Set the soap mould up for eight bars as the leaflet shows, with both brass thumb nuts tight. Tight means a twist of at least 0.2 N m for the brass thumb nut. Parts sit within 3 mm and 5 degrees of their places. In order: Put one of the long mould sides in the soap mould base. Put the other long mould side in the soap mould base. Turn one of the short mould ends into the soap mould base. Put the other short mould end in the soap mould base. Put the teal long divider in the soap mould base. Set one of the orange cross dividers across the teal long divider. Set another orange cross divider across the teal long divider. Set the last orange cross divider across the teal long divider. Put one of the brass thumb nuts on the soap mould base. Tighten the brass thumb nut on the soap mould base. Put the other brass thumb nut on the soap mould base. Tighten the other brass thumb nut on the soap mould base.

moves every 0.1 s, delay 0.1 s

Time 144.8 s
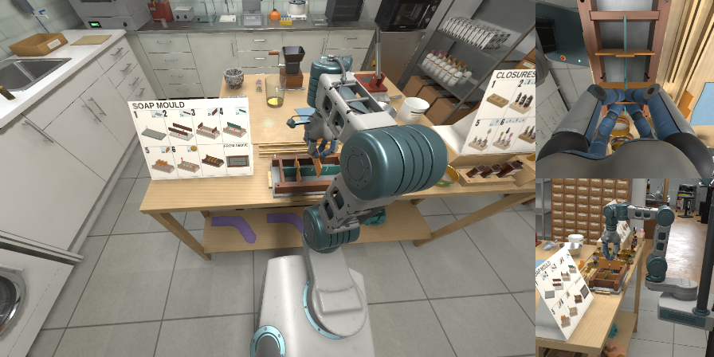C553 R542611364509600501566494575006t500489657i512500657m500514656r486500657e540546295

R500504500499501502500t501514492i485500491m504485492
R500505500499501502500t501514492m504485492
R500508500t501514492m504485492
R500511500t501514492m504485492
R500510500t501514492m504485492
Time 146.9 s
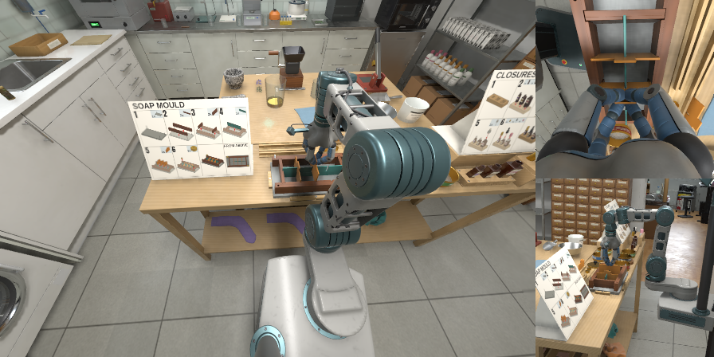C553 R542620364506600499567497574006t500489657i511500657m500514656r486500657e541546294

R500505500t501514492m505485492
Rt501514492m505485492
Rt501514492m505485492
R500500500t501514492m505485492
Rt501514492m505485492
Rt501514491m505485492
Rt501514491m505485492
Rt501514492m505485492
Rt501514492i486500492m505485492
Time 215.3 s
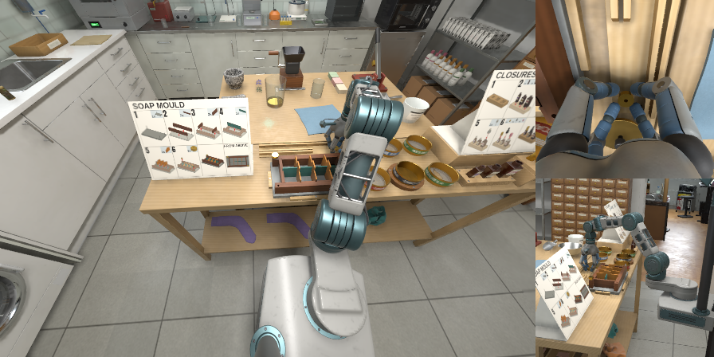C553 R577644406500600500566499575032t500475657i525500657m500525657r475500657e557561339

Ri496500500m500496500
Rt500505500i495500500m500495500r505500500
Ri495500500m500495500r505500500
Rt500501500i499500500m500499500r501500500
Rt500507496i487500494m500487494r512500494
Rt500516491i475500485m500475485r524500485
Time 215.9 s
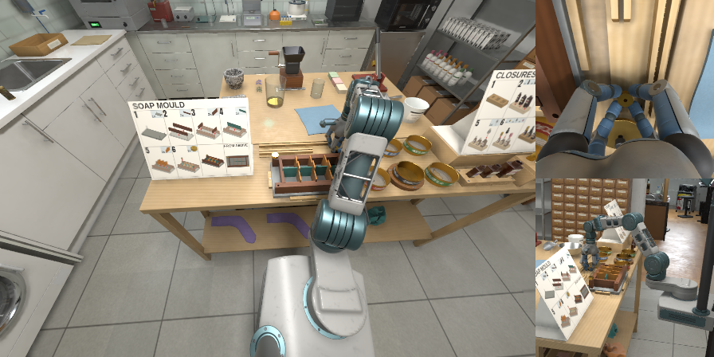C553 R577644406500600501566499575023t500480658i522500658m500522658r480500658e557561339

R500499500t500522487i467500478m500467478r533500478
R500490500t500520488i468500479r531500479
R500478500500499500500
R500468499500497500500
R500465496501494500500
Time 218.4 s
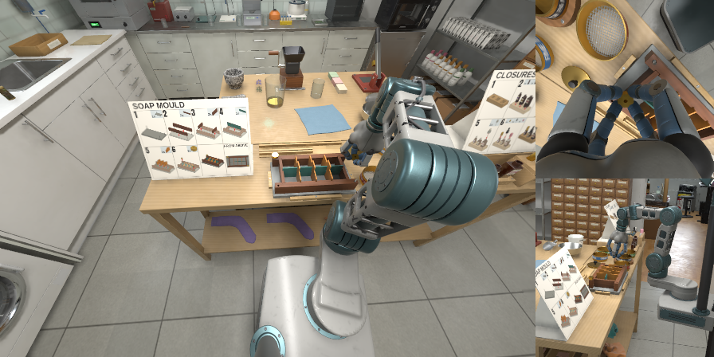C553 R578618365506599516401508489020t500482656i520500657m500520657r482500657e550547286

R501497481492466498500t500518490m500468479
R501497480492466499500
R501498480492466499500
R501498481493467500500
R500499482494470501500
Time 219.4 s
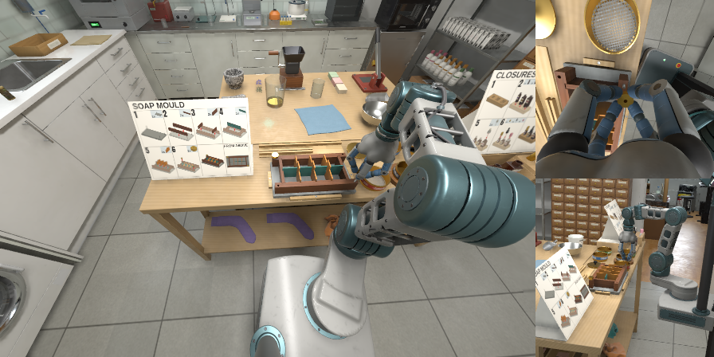C553 R579620349500600500446500416020t500482656i520500657m500520657r482500657e556548281

R500501500
hold
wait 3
R500506501
R500512502
R500515502
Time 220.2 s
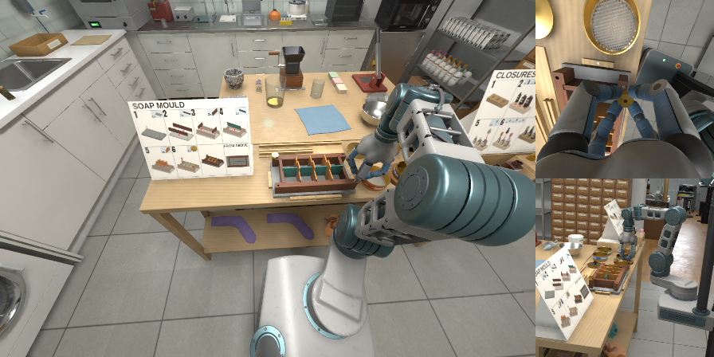C553 R579622350500600500446500416020t500482656i520500657m500520657r482500657e557547282

R500513501
R500509500
R500506500
R500503500
R500502500
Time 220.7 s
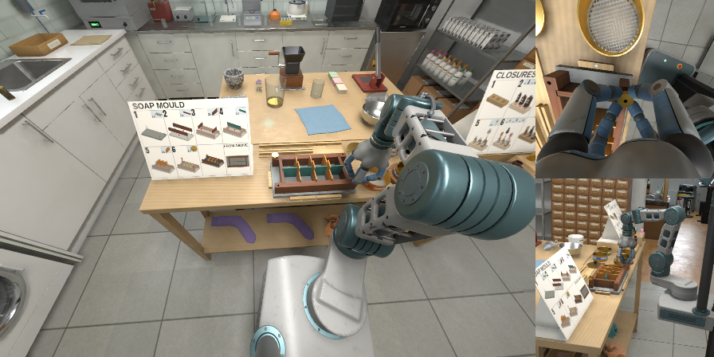C553 R579627350500600500446500416020t500482656i520500657m500520657r482500657e557547283

hold
hold
hold
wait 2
R500504500500499501500e497500502
R500507500500501501500
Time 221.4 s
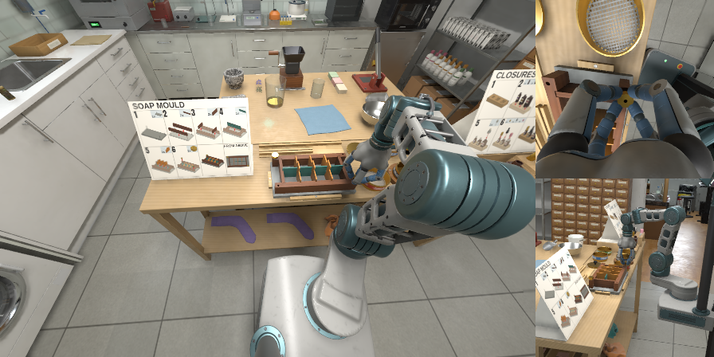C553 R579628350500600500446500416020t500482656i520500657m500520657r482500657e557547283

R500505500500513500500
R500501500500527500500
R500501500500541500500
R500501500500551500500
R500501499500555500500
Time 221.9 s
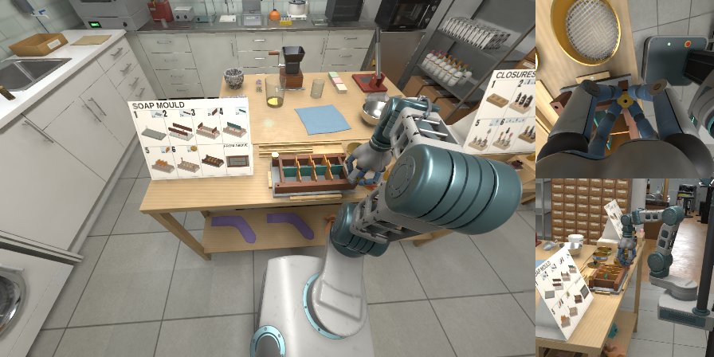C553 R579629350500600500410500456020t500481656i520500657m500520657r482500656e553547285

R501501499499556500500
R501501499499557500500
R500501499500557500500e484499508
R500501499500556500500
R500501499499556500500
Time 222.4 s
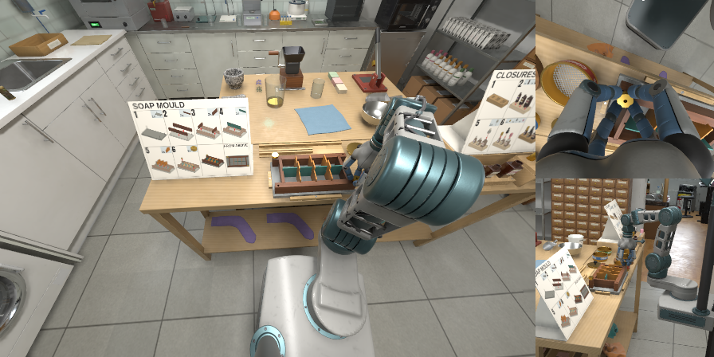C553 R580629350499600501416499554020t500481656i520500657m500520657r482500657e546547289

R500501499499556500500
R500501499499556500500
R500501499500556500500
R500501499500557500500i468501479m501468478r530501480
R499501499499557500500
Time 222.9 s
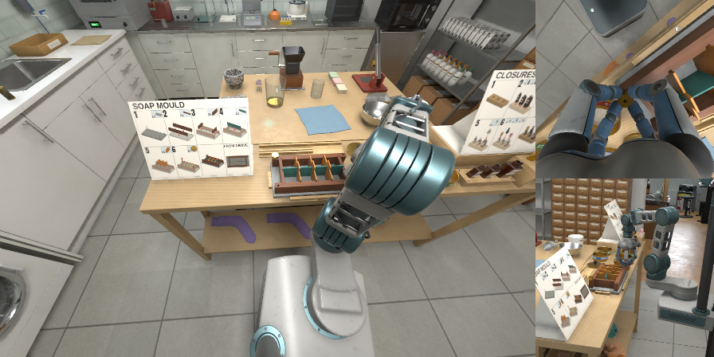C553 R580629350500600501502499600020t500481656i520500657m500520657r482500656e540547292

R499501499499556500500
R499501499500556500500
R499501499500556500500
R499501499499556500500
R499501499499556501500
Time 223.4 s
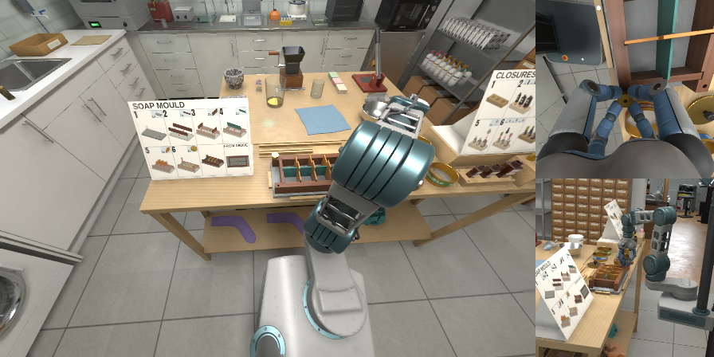C553 R579629350500600500586500551020t500481656i520500657m500520657r482500656e536546294

R499501499500556500500
R499501500500556500500
R499501500500557500500
R499501500500557500500
R499501500500556500500
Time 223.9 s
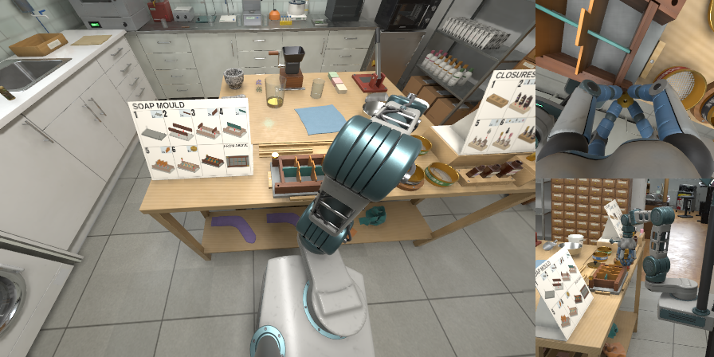C553 R579629350500600500588500453020t500481656i520500657m500520656r482500656e533546297

R499501500500556501500
R500501500500556501500
R500501500499555500500
R500501500499547500500
R500501500500537500500
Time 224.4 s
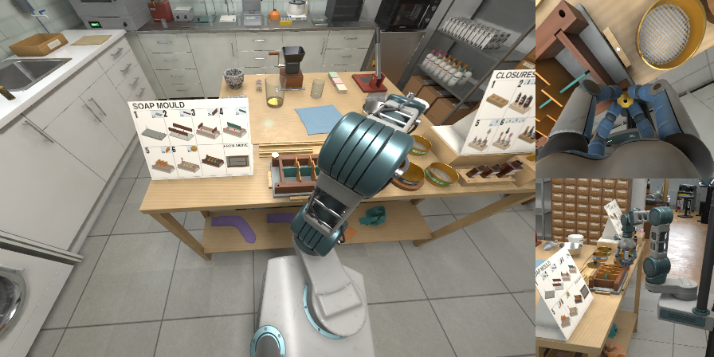C553 R579629350500600500511500401020t500481656i520500657m500520656r482500656e532546298

R500501500500521500500
R499501500500508500500
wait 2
Rt500513493i475501485m501475485r524501486
Rt500505498i491500496m500491496r508500496
Rt500499500i501500500m500501500r499500500
Rt500497500i503500500m500503500r497500500
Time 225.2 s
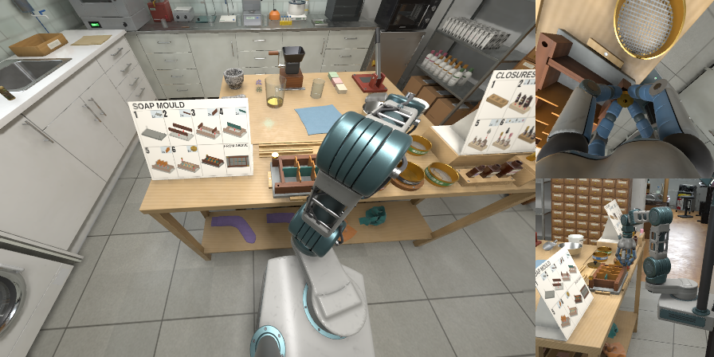C553 R579629350500600500492500400022t500480656i521500657m500521657r481500657e532546298

Rt500497500i503500500m500503500r497500500
hold
hold
hold
R501500500500498500500
R501500500500486500500
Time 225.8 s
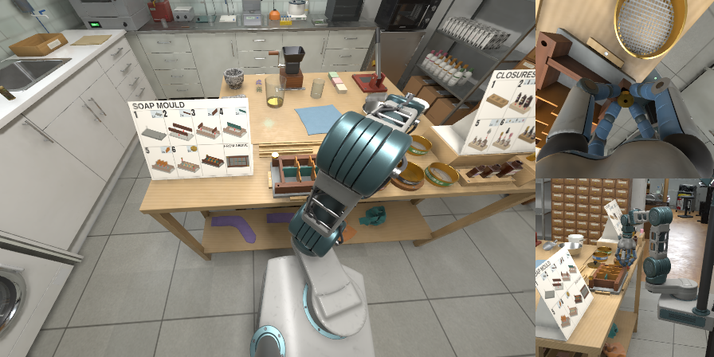C553 R579630350500600500492500400028t500477656i524500657m500524657r478500657e532546298

R500500500500472500500t500499500r498500500
R500500500500459500500t500498500i501500500m500501500r497500500
R500500500500450500500m500502500
R500500500500446500500t500498501
R500499500500444500500m500501501r499500501
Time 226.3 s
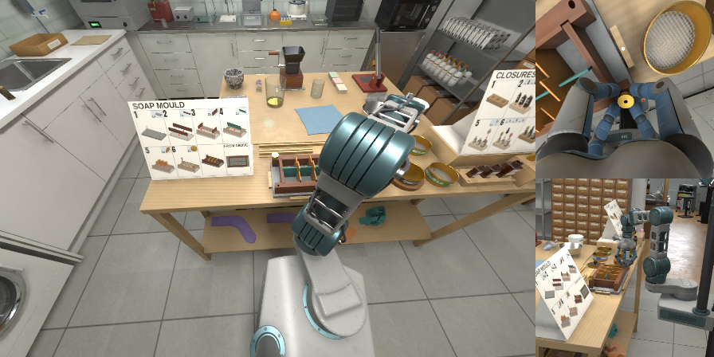C553 R579630350500600500555500417030t500476656i525500657m500525657r475500657e533546297

R501499500500444500500
R500500500500444501500i501500500
R500500500500445501500e502501499
R500500499500445500500
R500500500500444500500
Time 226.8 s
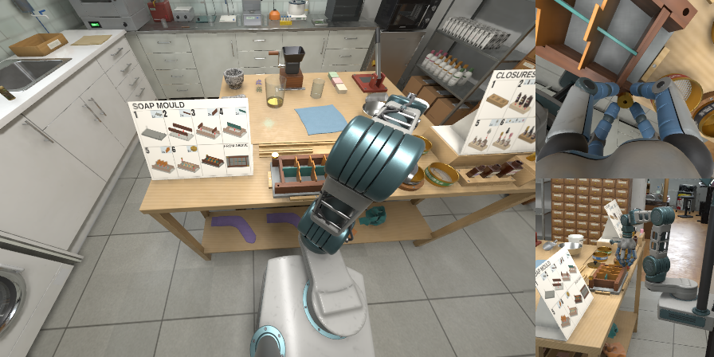C553 R579629350500600500600500504032t500474657i526500657m500526658r474500658e535546296

R501500500500444500500
R501500500500445500500
R500499500500445500500
R500499500500445500500
R500500500500444500500
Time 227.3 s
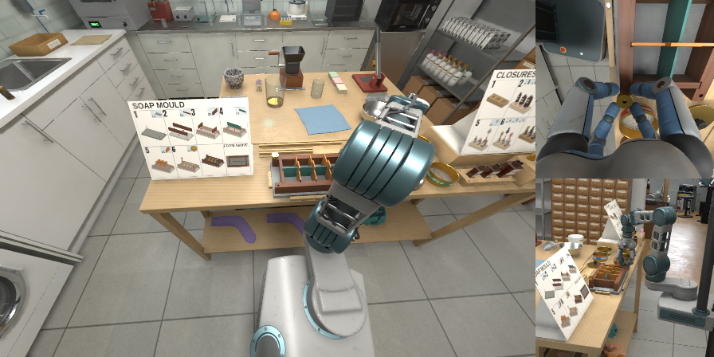C553 R579629350500600500549500587032t500474657i526500657m500526658r474500658e538546293

R500500500500444500500
R500500500500445500500
R500500500500445500500
R500500500500444500500
R500499500500444500500
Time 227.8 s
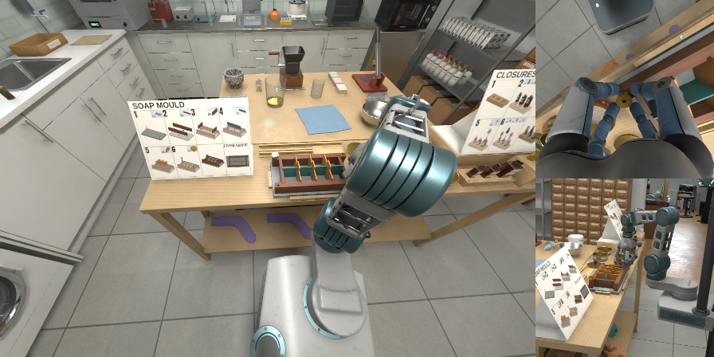C553 R579629350500600500451500587032t500474657i526500657m500526658r474500658e543547289

R500499500500445500500e510500495
R500500500500445500500
R500500500500445500500
R501500499500445500500
R501499499500446500500
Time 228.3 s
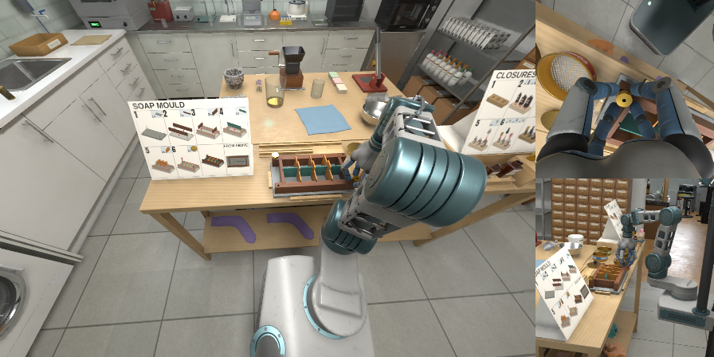C553 R579629350500600500400500503032t500474657i526500657m500526658r474500658e550547286

R500500500500453500500
R500500500500464500500
R500500500500480500500
hold
R500500500500499500500
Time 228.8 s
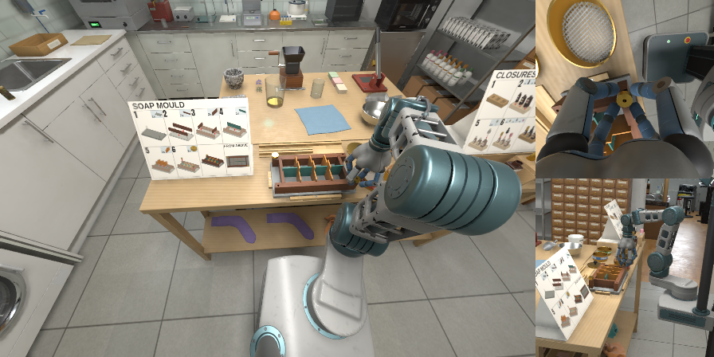C553 R579629350500600500418500443032t500474657i526500657m500526658r474500658e554547284

hold
R500500500
Rt500505500i496500500m500494500r506500500
hold
Rt500505500i496500500m500494500r506500500
Rt500501500i496500501m500494500r501500500
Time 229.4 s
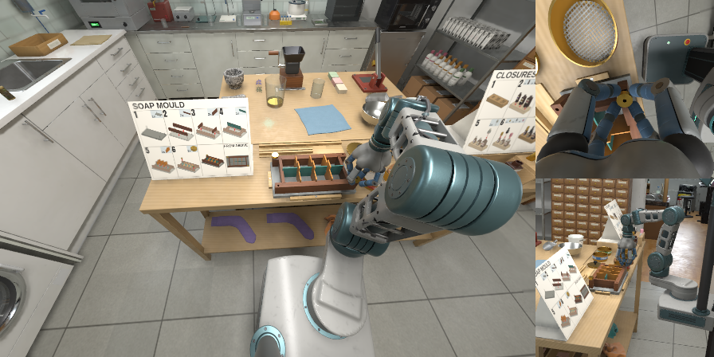C553 R579629350500600500418500443024t500478658i522500657m500521658r478500658e554547284

Ri496500500m500499499
Ri498500500
Rt500510496i489500494m500485493r516500493
Rt500516492i479500488m500475487r526500487
R500500500500502500500t500517491i477500486m500473485r527500485
R500500500500514500500e493500503
R500499500500528500500i478500488r525500486
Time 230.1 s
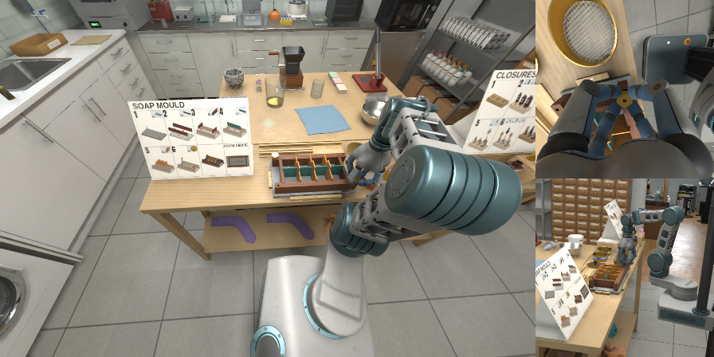C553 R579629350500600500416500446020t500480657i520500657m500519658r480500658e553547285

R500499500500542500500t500516492i477500487m500473485r527500485
R500499500500551500500t500519490i474500484m500470482r529500482
R500499500500555500500t500521489i471500482m500467479r533500479
R500499500500556500500t500522488i469500480m500466478r534500478
R500499500500556500500
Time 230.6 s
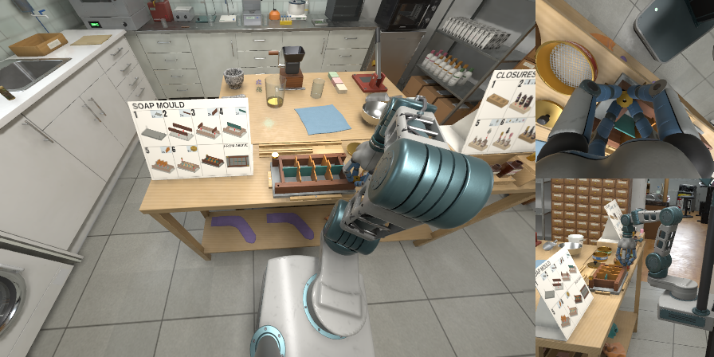C553 R579629350500600500404499527020t500480657i519500657m500519658r481500658e547547288

R500499500499556500500
R500499500499557500500
R500499500500557500500
R500499500500556500500
R500499500500556500500
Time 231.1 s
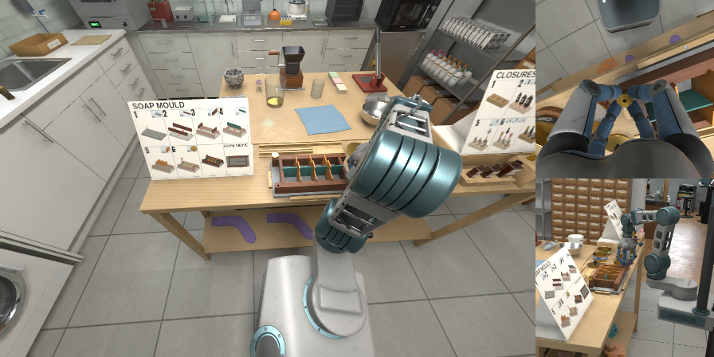C553 R579629350500600500474499597020t500480657i519500657m500519658r481500658e541547291

R499499500499556500500
R499499500500556500500
R500499500500556500500
R500499500500556500500
R499499500500556500500
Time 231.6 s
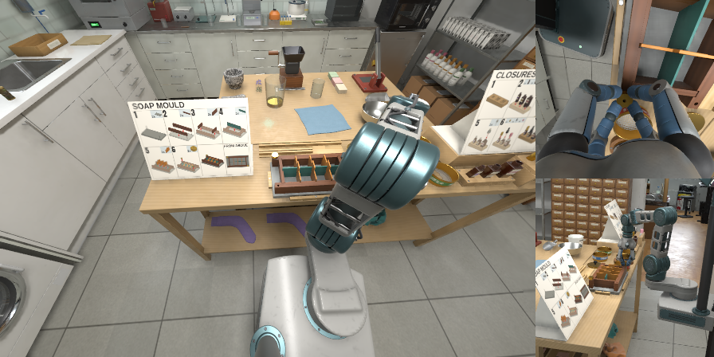C553 R579629350500600500570500572020t500480657i519500657m500519658r481500658e537546294

R499499500500557500500
R499499500500557501500
R500499500500556501500
R499499500500556500500
R499499500500556500500
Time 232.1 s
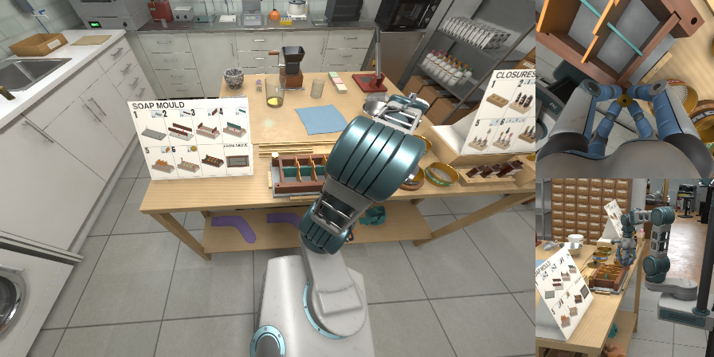C553 R579629350499600500597500476020t500481657i519500657m500519658r481500658e534546297

R499499500500556500500
R499499500500556500500
R499499500500556500500
R500499500500555500500
R500499500500547500500
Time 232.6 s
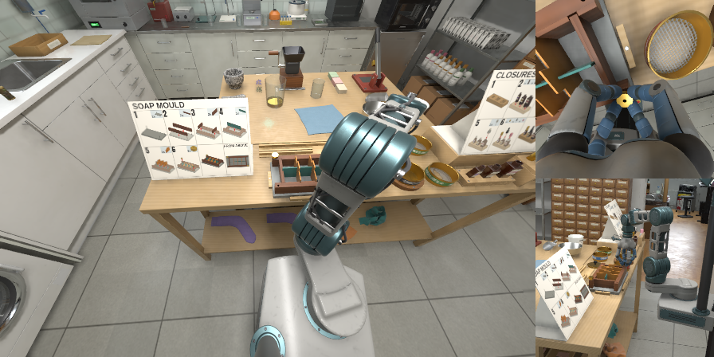C553 R579629350499600500529500404020t500481657i519500657m500519658r481500658e533546298

R499499500500537500500
R499499500500521500500
hold
hold
hold
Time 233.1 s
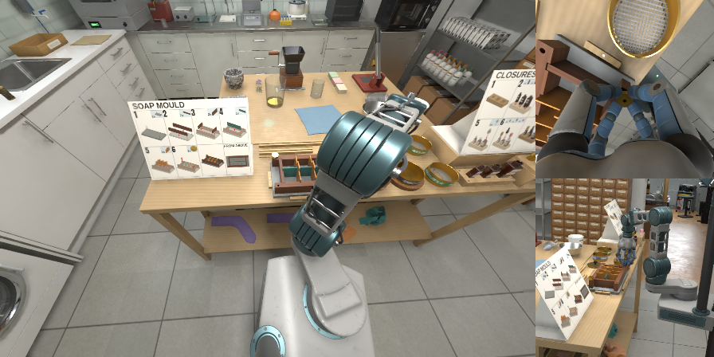C553 R579629350499600500485500401020t500481657i519500657m500519658r481500658e532546299

Rt500511495i483500492m500482491r518500491
Rt500501500i499500500m500499500r499500500
Rt500498500i502500500m500502500r498500500
R500500500t500496500i504500500m500504500r496500500
R500500500500500500500t500496499i504500499m500504499r497500499
hold
R500500500t500499500i501500500m500503500r497500500
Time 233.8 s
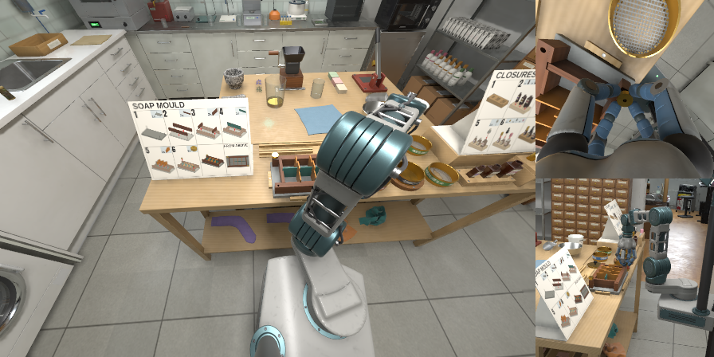C553 R579629350499600500485500401029t500476657i524500657m500524658r477500658e532546298

Rt500499500i501500500m500502500
R500500500500493500500t500499501
R500500500500479500500
R500500500500465500500i501500501
R500500500500453500500
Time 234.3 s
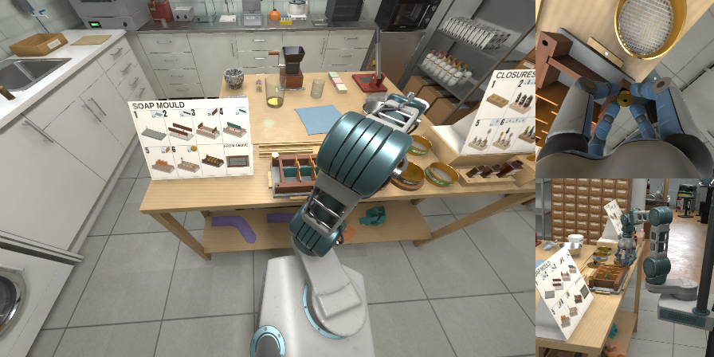C553 R579629350500600500506500400033t500474658i525500657m500526658r475500658e533546298

R500500500500446500500
R501500499501444500500
R501500499501444500500e500500499
R500500500500444500500
R499500501500444500500
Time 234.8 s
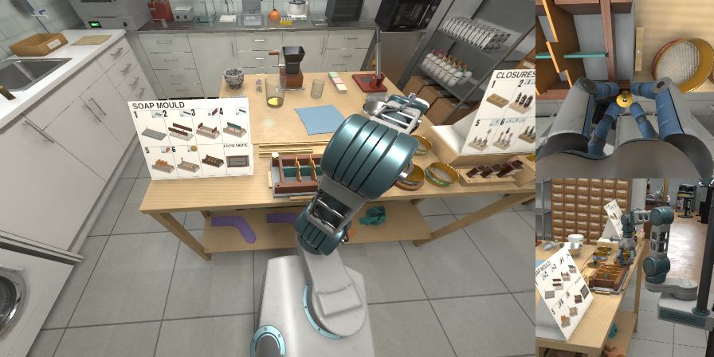C553 R579629350500600501586500450033t500474658i526500658m500526658r475500658e533546297

R500500500500444500500
R501500499500443500500
R500500500500443500500
R500500500500444500500
R500500500500444500500
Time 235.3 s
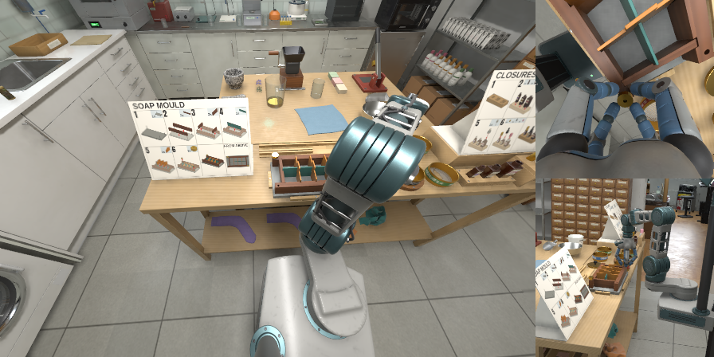C553 R579629350500600500587500549033t500474658i526500658m500526658r475500658e536546295

R500499500500444500500
R500500500500444500500
R500500500500444500500
R500500500500444500500
R500500500500444500500
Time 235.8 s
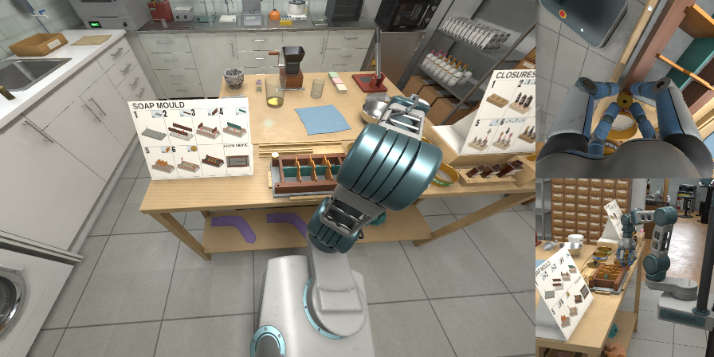C553 R579629350500600500502500600033t500474658i526500658m500526658r475500658e540547292

R500500500500444500500
R501500500500443500500
R500500500500443500500
R500500500500444500500
R500500500500444500500e510501494
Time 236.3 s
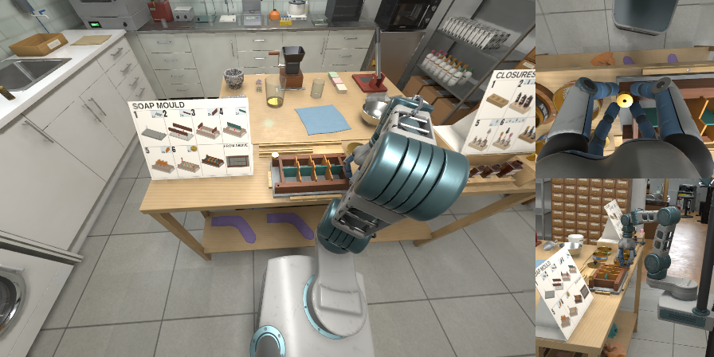C553 R579629350500600500415500553033t500474658i526500658m500526658r475500658e546547288

R500500500500444500500
R500500500500444500500
R501499500501449500500
R500499500501458500500
R499500500500471500500
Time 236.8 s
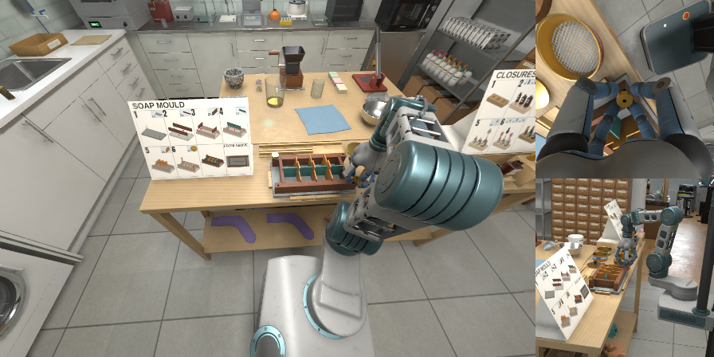C553 R579629350500600500409500459033t500474658i526500658m500526658r475500658e552547285

hold
R501500500500497500500
hold
hold
Rt500505500i494500500m500495500r505500500
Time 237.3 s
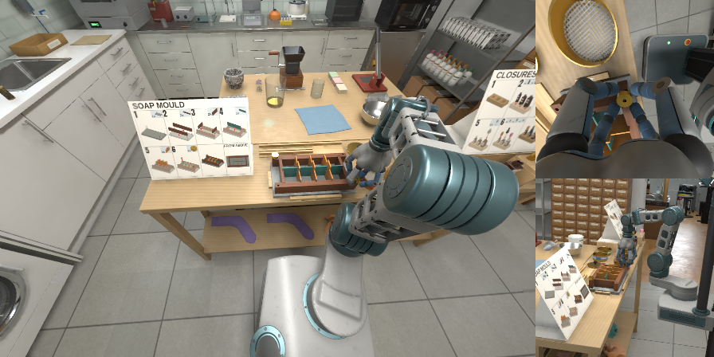C553 R579629350500600500418500442033t500474658i526500658m500526658r475500658e553547284

hold
Rt500506500i494500500m500495500r505500500
Rt500506500i494500500m500494500r506500500
Rt500504498i493500497m500494497r506500497
Rt500512493i481500490m500481490r519500490
Rt500520488i469500480m500470481r530500481
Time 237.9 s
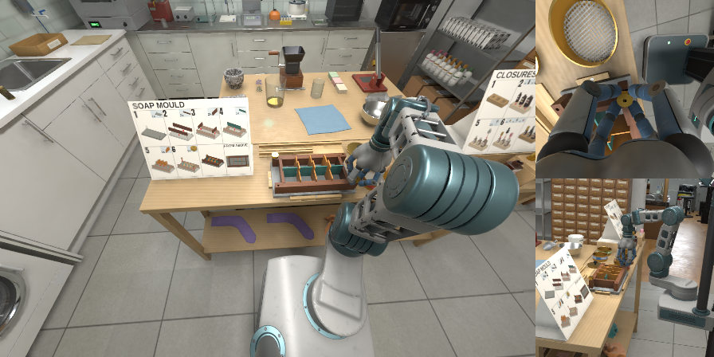C553 R579629350500600500418500443023t500479658i521500658m500521658r479500658e553547284

Rt500522487i467500478m500467479r533500478
R500499500500508500500m500468479
R500499500500521500500r532500479
R500499500500535500500
R500499500500547500500e485499507
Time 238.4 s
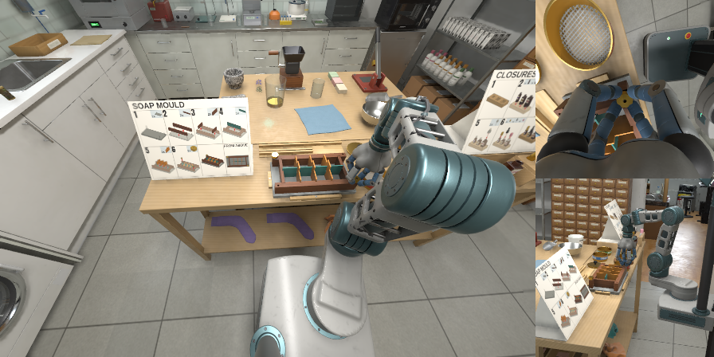C553 R579629350500600500408500460020t500481656i519500657m500520657r480500657e551547285

R500499500500554500500
R500499500500556500500
R500499500500556500500
R500499500500557500500
R500499500499557500500
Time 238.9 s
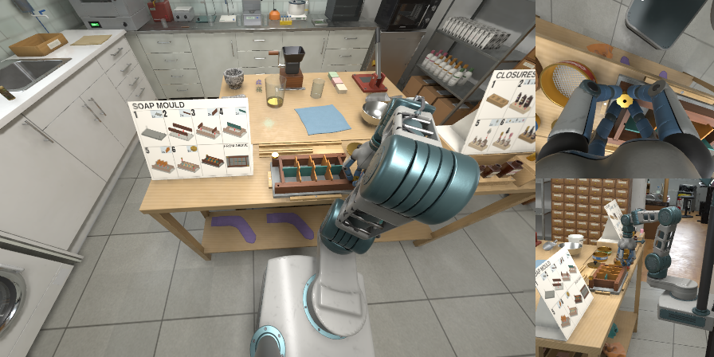C553 R579629350500600500417499555020t500481656i519500657m500520657r480500657e544547289

R500499500499556500500
R500499500500556500500
R500499500500556500500
R500499500500557500500
R500499500499557500500
